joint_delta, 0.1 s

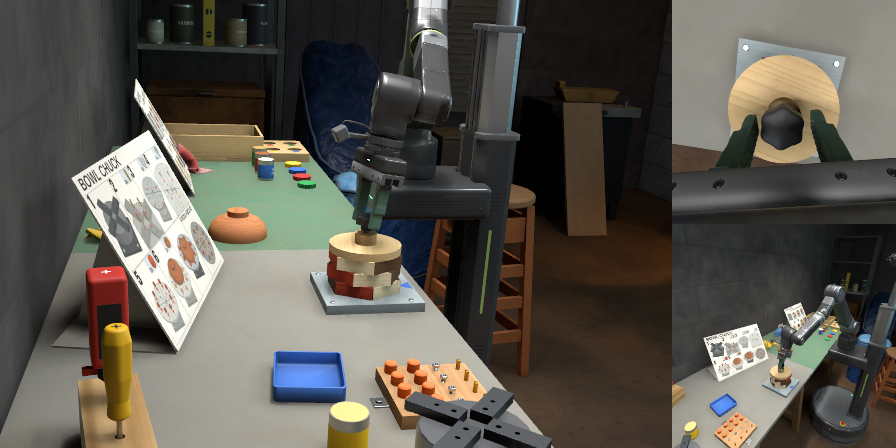R joints -75 54 63 -10 59 -115, 321 598 150, 17 4 -98, 25 -97 0, 50. Torso joints 475. Base. Camera 659 1884 527, -21 -94 -28, -98 20 5

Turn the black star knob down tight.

R523514446585567281500 B500500500
